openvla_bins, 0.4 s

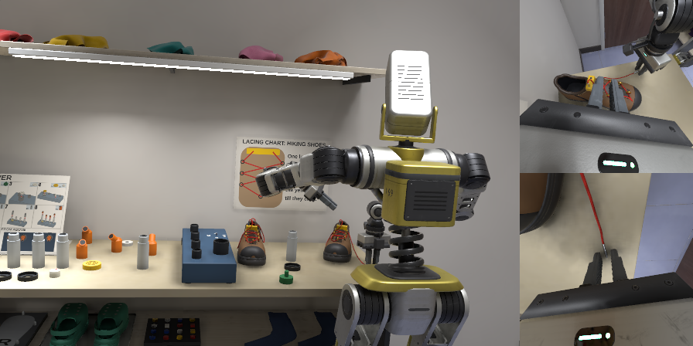R 406 340 1769, -6 99 13, 94 1 33, 17. L 286 129 1898, 75 66 1, -24 28 -93, 12. Base. Camera 554, 6 -99 -13

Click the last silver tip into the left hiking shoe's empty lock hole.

129 121 129 132 122 129 0 130 129 127 128 128 128 29 128 128 128
